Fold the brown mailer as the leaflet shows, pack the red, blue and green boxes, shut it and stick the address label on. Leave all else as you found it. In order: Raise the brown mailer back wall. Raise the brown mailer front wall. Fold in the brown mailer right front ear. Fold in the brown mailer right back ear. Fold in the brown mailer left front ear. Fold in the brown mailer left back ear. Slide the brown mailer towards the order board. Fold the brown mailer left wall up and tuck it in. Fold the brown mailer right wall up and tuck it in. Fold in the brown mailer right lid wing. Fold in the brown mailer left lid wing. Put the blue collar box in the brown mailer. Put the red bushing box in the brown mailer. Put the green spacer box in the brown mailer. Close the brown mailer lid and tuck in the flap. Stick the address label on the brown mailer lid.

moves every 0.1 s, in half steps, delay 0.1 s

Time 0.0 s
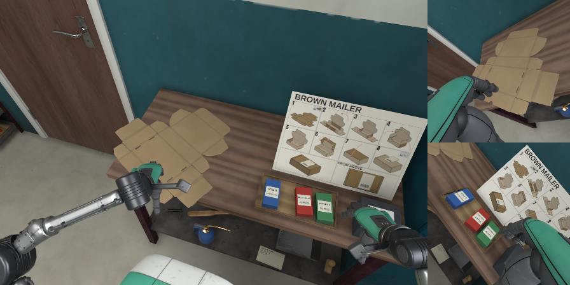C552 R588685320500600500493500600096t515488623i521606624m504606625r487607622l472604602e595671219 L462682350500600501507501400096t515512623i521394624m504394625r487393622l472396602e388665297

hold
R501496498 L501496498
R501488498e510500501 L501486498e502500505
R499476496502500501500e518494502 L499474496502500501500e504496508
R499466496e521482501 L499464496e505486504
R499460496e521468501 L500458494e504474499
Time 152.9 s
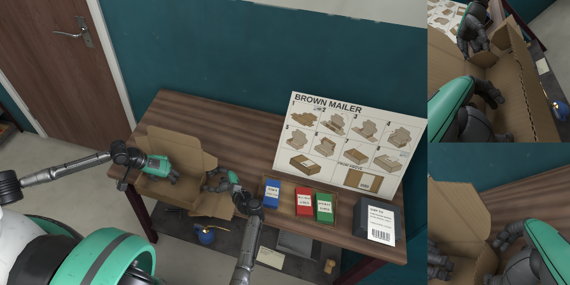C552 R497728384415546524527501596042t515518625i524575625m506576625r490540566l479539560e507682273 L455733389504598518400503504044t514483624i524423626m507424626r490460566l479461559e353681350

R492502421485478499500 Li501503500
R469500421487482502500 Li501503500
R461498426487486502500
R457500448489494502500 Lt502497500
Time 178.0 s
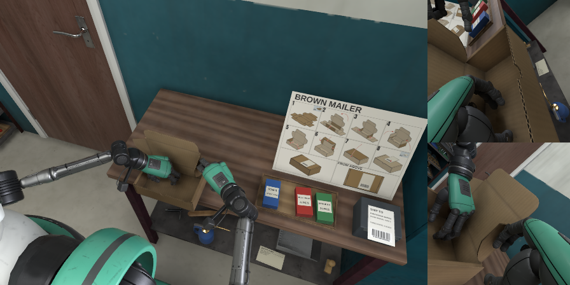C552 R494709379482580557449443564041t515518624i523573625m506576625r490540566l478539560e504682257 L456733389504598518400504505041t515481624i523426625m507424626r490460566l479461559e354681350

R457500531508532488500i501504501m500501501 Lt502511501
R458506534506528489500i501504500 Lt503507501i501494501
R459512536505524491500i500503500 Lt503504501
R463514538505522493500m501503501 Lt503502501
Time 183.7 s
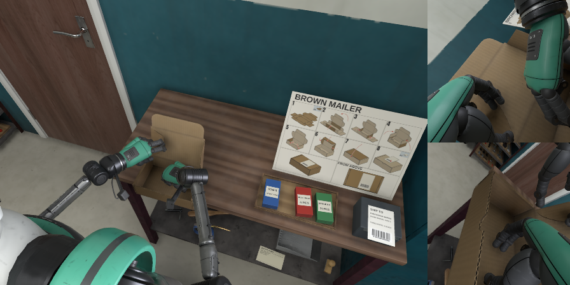C552 R466733383507598516418497557042t515519624i524575625m507576626r490540566l478539560e499686282 L450710402532575557427558464042t515482624i523424625m506425625r490460566l479461559e357695307

L468498471492518510500i500504500e418490532
Ri501510501 L453498460491524514500t500496500i500504500m500505500
L452496457488528515500i500501500m500501500
L455498460488528517500t500490498i500504499m500505498r500500499l500500499
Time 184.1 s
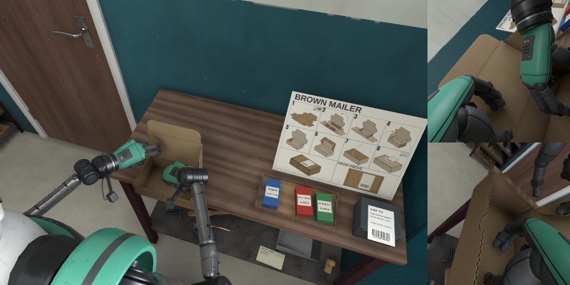C552 R466733383508598516418497557041t515519624i524575625m507576626r490540566l478539560e499686282 L444709396533579552421553470034t515477624i523428625m506428625r490460566l479461559e345693312

Rt501496500 L459500466487528519500t501482495i499509498m500509497r500500497l500500497
L464504470487526519500t501482495i499509498m499509497l501500497
Ri502511501 L465506473486526521500t499508502i501498501m500497502r500500502l500500502
Rt500496501 L465506473486526521500r500500502l500500502
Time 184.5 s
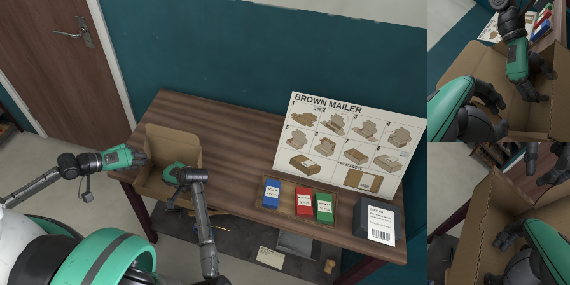C552 R466733383508598516418497557042t515519624i524575625m507576626r490540566l478539560e499686282 L436709388532586540411541482009t516461620i523436623m506437623r490460563l479461557e328686321

Rt500495501 L467506473486526521500r500500502
L484510486495526520500l500500501
L504516499506526519500
Ri502512501 L516520508512526519500
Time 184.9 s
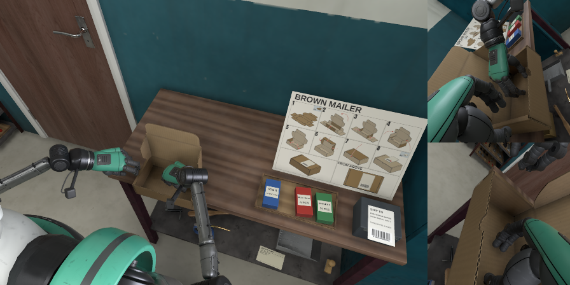C552 R466733383508598516418497557042t515519624i524575625m507576626r490540566l478539560e499686282 L429710382525592529404528496029t515475624i524431625m506431626r490460566l479461559e321679330

L519522511514526520500
L517524511515526518500
Rt500494500 L517528511515524518500
Ri502513501 L516534510512522515500
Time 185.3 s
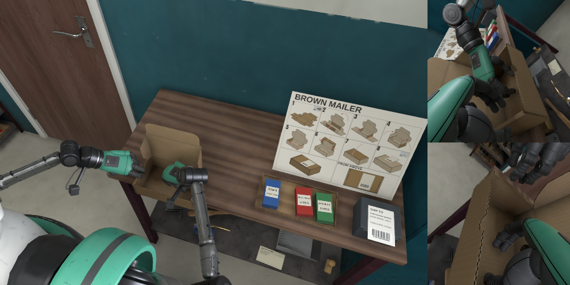C552 R466733383508598515418497557042t515519624i524575625m507576626r490540566l478539560e499686282 L432715384519592535402514516029t515476624i524431625m506431626r490460566l478461560e325678337

L513540511509518512500
L507546511507514511500
L505546510506510508500
Ri501513501 L504532508503506503500
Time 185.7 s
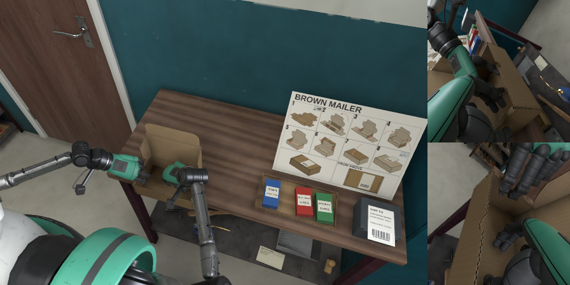C552 R466733383507598516418497557044t515517624i524575625m507576626r490540566l478539560e499686282 L435722386515591539404503529029t515476624i524431625m506431626r490460566l478461560e330679341

hold
Rt501497501 L501504503
Rt501498501i502514501
hold
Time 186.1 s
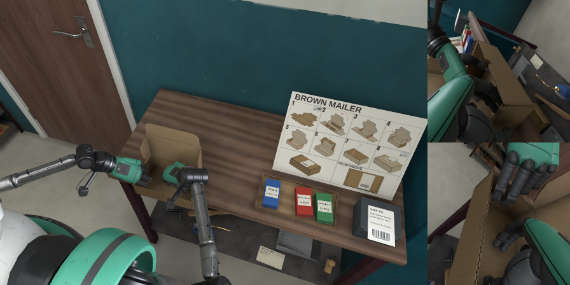C552 R466733382507599516418497557045t515515624i523575625m507576626r490540566l478539560e499686282 L435726386515590540405501532029t515476624i524431625m506431626r490460566l478461560e331679341

Rt501500501
L501502504
Rt501501500 L500502506
hold
Rt501501500
Rt501502500 L501502504
